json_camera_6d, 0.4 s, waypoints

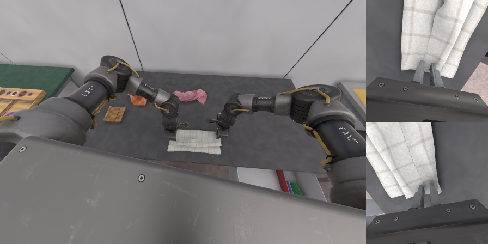R 218 86 766, 0 53 85, 7 -85 53, 15. L -58 97 760, 0 53 85, -7 85 -53, 15. Base. Head 12 60. Camera 1523, 0 -50 -87
{"right": {"position": [0.218, 0.086, 0.766], "rotation": [-0.997, -0.059, 0.039, 0.071, -0.846, 0.528], "gripper": 0.015}, "left": {"position": [-0.058, 0.097, 0.760], "rotation": [0.998, 0.057, -0.034, -0.066, 0.847, -0.527], "gripper": 0.015}, "base": [0.000, 0.000, 0.000], "head": [0.210, 1.048]}

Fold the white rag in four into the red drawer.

{"right": {"position": [0.218, 0.089, 0.769], "rotation": [-0.997, -0.059, 0.039, 0.071, -0.847, 0.528], "gripper": 0.015}, "left": {"position": [-0.058, 0.099, 0.763], "rotation": [0.998, 0.057, -0.035, -0.067, 0.848, -0.526], "gripper": 0.015}, "base": [0.000, 0.000, 0.000], "head": [0.210, 1.048]}
